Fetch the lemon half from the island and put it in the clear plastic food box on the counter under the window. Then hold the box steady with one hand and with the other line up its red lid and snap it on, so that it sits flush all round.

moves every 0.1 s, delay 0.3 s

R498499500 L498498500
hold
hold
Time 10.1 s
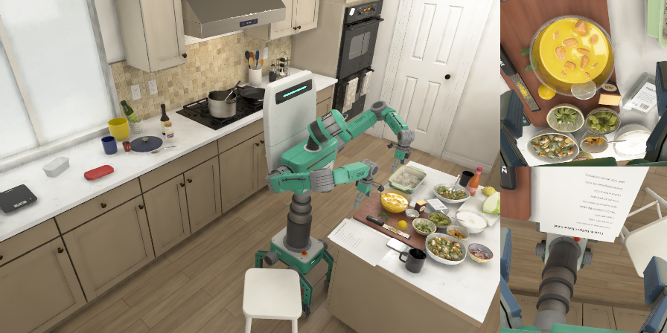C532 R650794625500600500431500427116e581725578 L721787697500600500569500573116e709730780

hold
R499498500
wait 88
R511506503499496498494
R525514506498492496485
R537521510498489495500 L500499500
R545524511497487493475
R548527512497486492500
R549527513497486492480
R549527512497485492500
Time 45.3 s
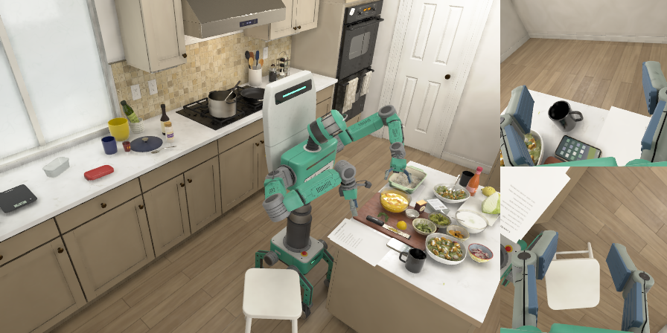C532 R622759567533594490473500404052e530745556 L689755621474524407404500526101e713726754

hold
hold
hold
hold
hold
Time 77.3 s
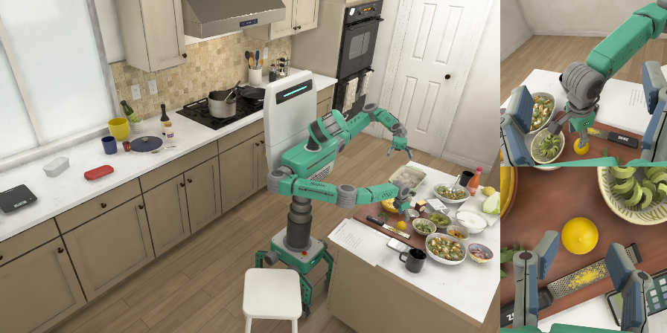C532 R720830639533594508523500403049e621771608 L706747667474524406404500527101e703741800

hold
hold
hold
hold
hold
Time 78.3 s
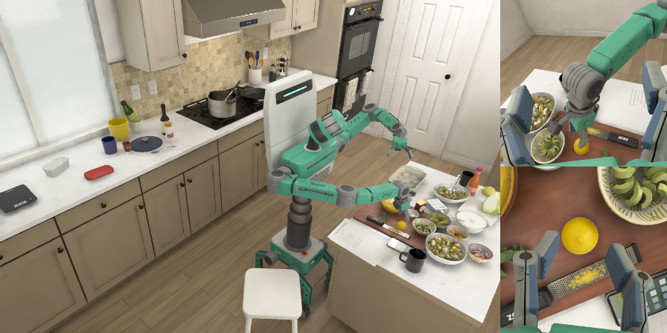C532 R720830639533594508523500403049e621771608 L706747667474524406404500527101e703741800

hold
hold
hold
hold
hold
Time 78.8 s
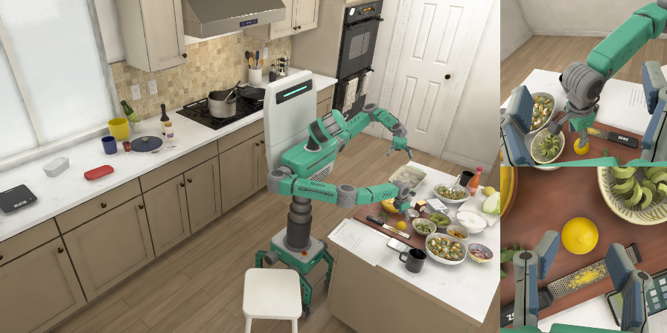C532 R720830639533594508523500403049e621771608 L706747667474524406404500526101e703741800

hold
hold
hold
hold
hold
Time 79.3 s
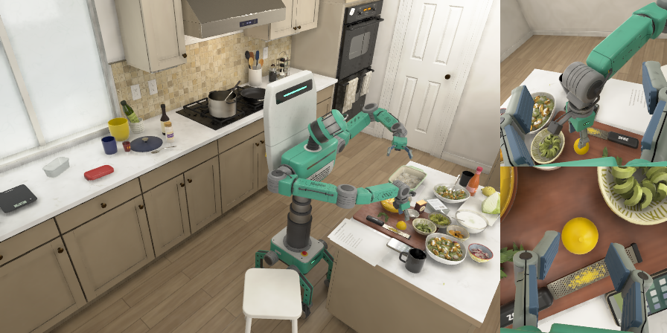C532 R720830639533594508523500403049e621771608 L706747667474524406404500527101e703741800

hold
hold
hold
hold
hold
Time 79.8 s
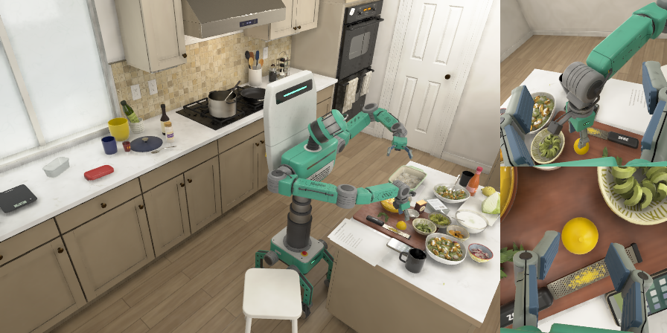C532 R720830639533594508523500403049e621771608 L706747667474524406404500527101e703741800

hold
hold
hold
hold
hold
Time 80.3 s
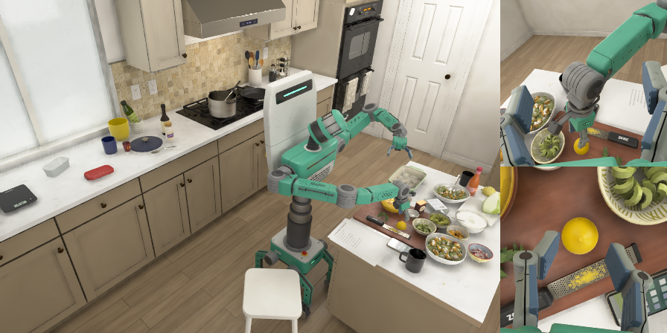C532 R720830639533594508523500403049e621771608 L706747667474524406404500527101e703741800

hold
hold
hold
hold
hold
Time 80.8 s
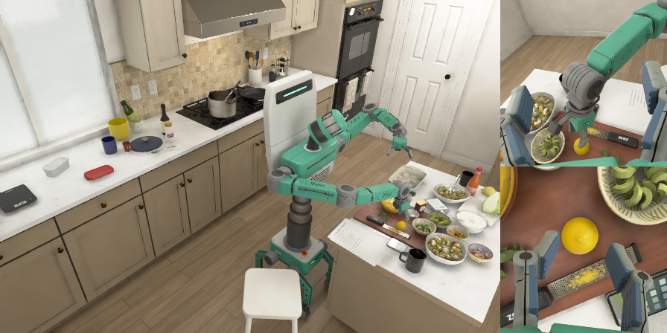C532 R720830639533594508523500403049e621771608 L706747667474524406404500527101e703741800

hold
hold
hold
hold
R496504500500504500518
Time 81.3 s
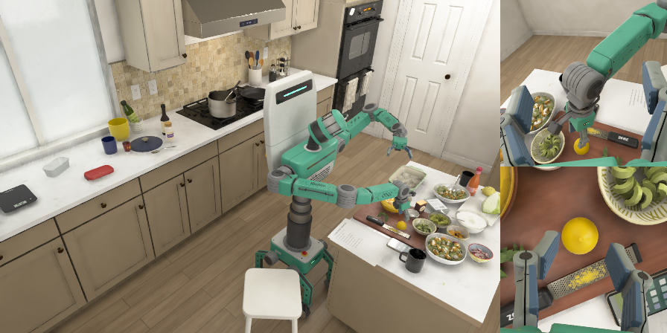C532 R720830639533594508523500403049e621771608 L706747667474524406404500527101e703741800

R494510500500509501523
R492513500500511501500
R493513501500510501500
R499517500
R504521501500502500500
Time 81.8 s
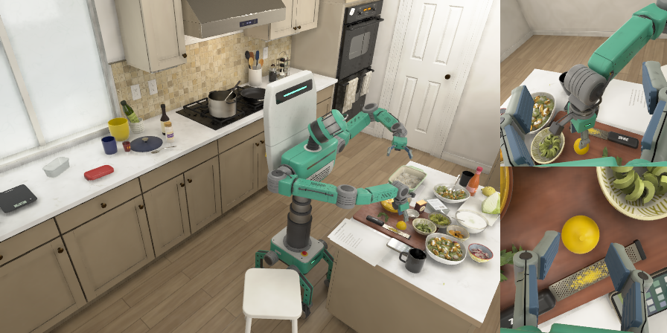C532 R719832639533594506517500401049e621772608 L706747667474524406404500527101e703741800

R506522501
R506519501
R504515501
R503512500
hold
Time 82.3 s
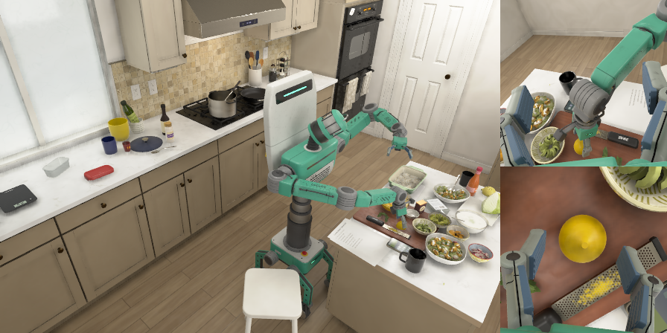C532 R720843639533595503507500400072e622777612 L706748667474524406404500526101e703741800

R499500499
hold
R498499500500500500478
hold
hold
